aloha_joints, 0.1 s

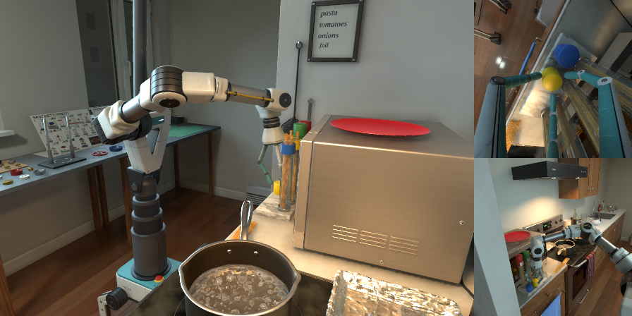R joints 124 16 -118 76 -69 73 -127, 648 5 987, 20 -1 -98, 98 -2 20, 55, tips 0 -34 199, 30 17 199, -29 17 199. Torso joints 278. Base. Camera 949 -994 1384, -41 86 -29, 90 44 2
[2.161, 0.287, -2.055, 1.329, -1.201, 1.274, -2.208, 0.31, 0.000, -0.034, 0.199, 0.030, 0.017, 0.199, -0.029, 0.017, 0.199, 0.278, 0.000, 0.000, 0.000]

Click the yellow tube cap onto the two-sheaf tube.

[2.148, 0.288, -2.059, 1.338, -1.213, 1.258, -2.198, 0.31, 0.000, -0.033, 0.199, 0.030, 0.017, 0.199, -0.029, 0.018, 0.199, 0.278, 0.000, 0.000, 0.000]
